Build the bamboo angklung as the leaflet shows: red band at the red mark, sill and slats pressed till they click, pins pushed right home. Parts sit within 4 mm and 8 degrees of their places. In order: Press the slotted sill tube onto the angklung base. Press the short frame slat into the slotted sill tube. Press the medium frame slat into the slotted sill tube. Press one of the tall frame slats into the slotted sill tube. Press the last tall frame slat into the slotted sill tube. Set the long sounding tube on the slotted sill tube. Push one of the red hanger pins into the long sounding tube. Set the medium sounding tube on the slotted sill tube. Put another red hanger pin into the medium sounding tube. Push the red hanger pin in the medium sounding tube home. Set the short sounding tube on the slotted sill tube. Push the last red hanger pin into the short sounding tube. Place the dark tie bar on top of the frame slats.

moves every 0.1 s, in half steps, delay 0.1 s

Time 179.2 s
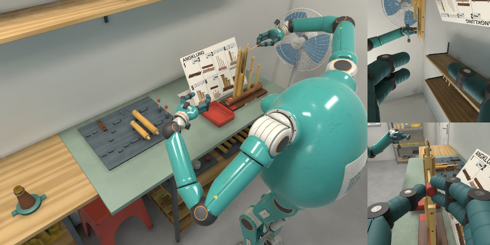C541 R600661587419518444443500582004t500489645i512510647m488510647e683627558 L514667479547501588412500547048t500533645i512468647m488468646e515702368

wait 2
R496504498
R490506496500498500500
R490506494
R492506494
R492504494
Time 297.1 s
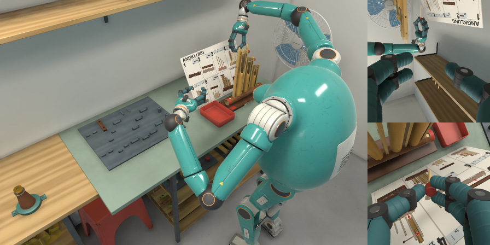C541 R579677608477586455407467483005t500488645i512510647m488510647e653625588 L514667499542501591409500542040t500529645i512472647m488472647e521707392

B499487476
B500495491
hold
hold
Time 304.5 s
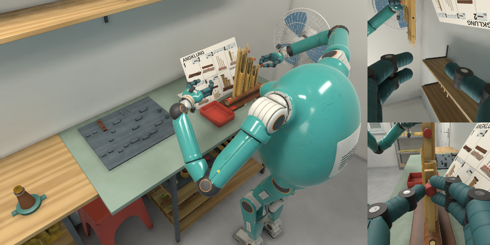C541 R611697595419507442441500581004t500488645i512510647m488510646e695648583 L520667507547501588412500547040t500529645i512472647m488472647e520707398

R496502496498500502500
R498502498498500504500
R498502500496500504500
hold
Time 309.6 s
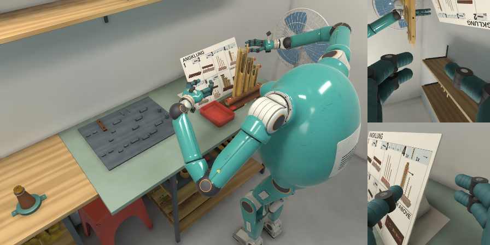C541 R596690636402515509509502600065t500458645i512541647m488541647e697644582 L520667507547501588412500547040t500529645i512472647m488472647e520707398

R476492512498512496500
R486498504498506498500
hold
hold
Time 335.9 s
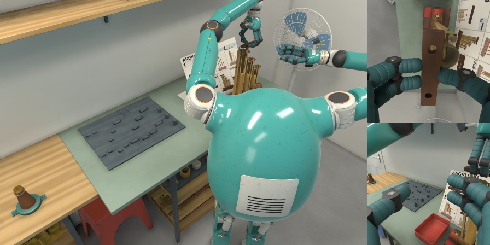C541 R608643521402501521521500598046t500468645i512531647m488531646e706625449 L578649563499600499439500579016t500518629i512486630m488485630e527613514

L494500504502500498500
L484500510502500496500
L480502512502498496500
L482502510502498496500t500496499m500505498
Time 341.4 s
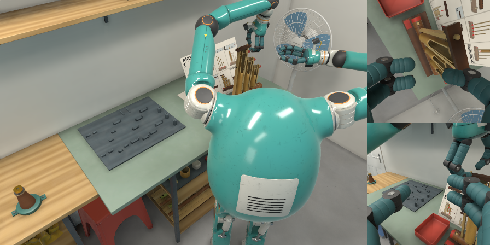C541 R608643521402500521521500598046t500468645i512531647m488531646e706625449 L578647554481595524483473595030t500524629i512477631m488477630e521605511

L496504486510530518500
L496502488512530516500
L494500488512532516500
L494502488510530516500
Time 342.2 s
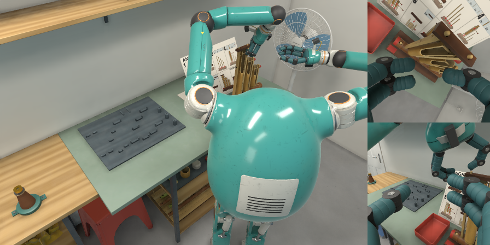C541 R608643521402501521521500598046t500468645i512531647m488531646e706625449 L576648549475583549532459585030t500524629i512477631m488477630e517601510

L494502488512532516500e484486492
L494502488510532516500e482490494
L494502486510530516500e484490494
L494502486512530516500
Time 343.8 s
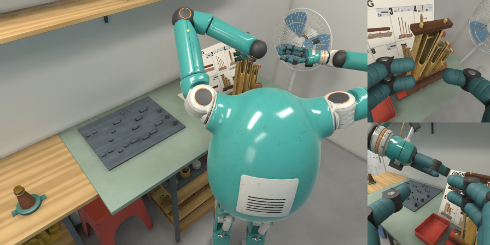C541 R608643521402501521521500598046t500468645i512531647m488531646e706625449 L572648537507551586597478505030t500524629i512477631m488477630e499595504

L496500494504512506500
hold
L500500500
hold
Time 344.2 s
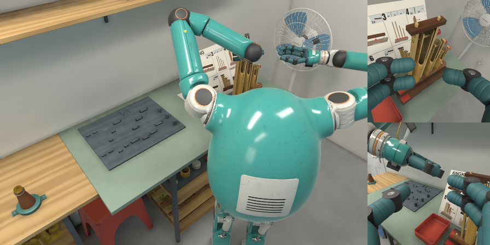C541 R608643521402501521521500598046t500468645i512531647m488531646e706625449 L571648536513548587598483495030t500524629i512477631m488477630e496595503

hold
hold
hold
hold
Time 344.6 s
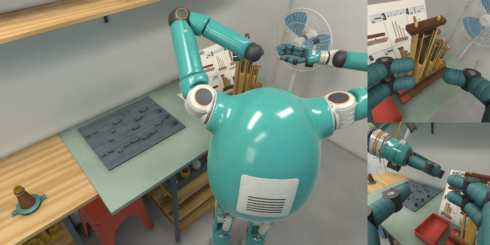C541 R608643521402501521521500598046t500468645i512531647m488531646e706625449 L572648536513549586598483495030t500524629i512477631m488477630e496595503

hold
hold
hold
hold
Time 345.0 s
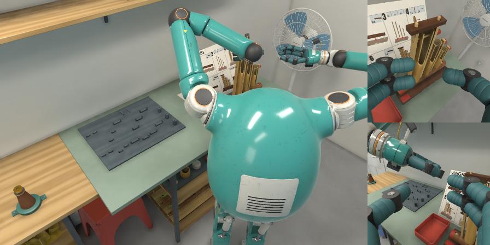C541 R608643521402501521521500598046t500468645i512531647m488531646e706625449 L572648536513549586598483496030t500524629i512477631m488477630e496595503

done
